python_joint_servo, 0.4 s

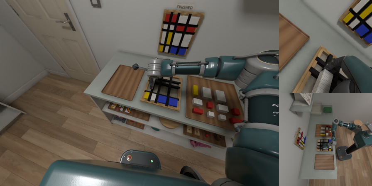R joints 98 29 -110 107 53 -74 98, 565 -27 82, 0 0 -100, 98 -18 0, 84, tips 15 -2 125, 24 97 126, 6 97 125, -10 43 56, -22 42 51. Torso joints 642. Base. Camera 126 7 553, 58 7 -81, 12 -99 0
arm.servo_j([1.703, 0.503, -1.926, 1.859, 0.928, -1.293, 1.717])
arm.gripper.move(0.084)
arm.move_thumb(0.015, -0.002, 0.125)
arm.move_index(0.024, 0.097, 0.126)
arm.move_middle(0.006, 0.097, 0.125)
arm.move_ring(-0.010, 0.043, 0.056)
arm.move_little(-0.022, 0.042, 0.051)
torso.move(0.642)
base.move(0.000, 0.000, 0.000)

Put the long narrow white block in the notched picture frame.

arm.servo_j([1.658, 0.458, -1.929, 1.823, 0.892, -1.289, 1.745])
arm.gripper.move(0.069)
arm.move_thumb(0.016, 0.016, 0.126)
arm.move_index(0.024, 0.088, 0.127)
arm.move_middle(0.006, 0.088, 0.126)
arm.move_ring(-0.010, 0.042, 0.056)
arm.move_little(-0.021, 0.042, 0.051)
